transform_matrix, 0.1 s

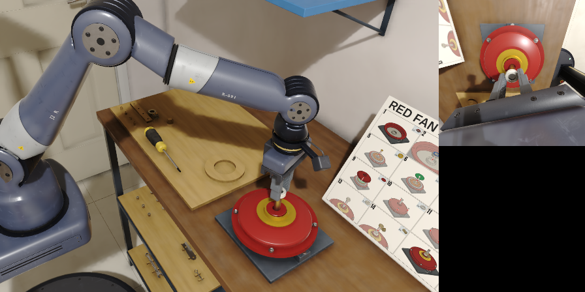R 509 -341 137, 0 1 -100, -96 -28 0, 27. Base. Camera 52 -738 715, 46 63 -62, 82 -57 3
matrix: 0.285 -0.959 0.002 0.509 -0.959 -0.285 0.005 -0.341 -0.004 -0.003 -1.000 0.137; gripper: 0.027
base: 0.000 0.000 0.000

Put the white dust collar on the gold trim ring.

matrix: 0.285 -0.959 0.001 0.508 -0.959 -0.285 0.006 -0.341 -0.006 -0.003 -1.000 0.117; gripper: 0.023
